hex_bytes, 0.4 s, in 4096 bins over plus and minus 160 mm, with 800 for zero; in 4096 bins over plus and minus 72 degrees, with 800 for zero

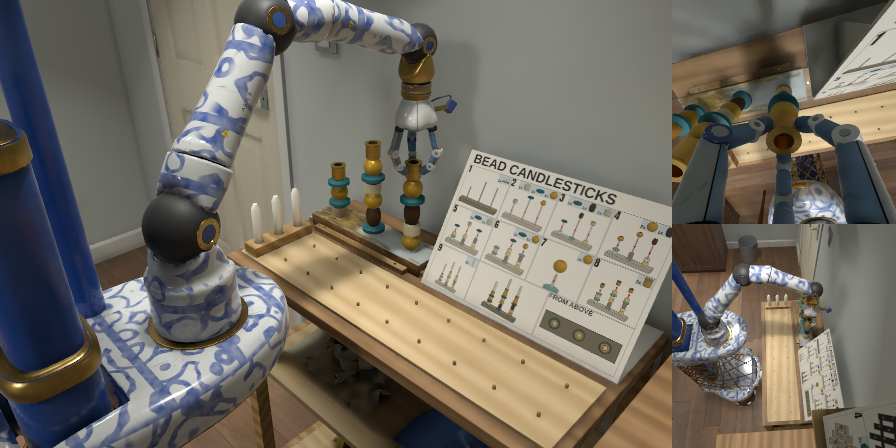R 147 455 1095, 0 100 0, -2 0 -100, 29, tips 0 -22 146, 19 11 146, -20 11 146. Base. Camera 688, -2 47 88, 100 4 0

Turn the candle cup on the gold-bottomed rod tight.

80C8008008077FAAEDC8880074584D8FD86887F7128AC882800800800
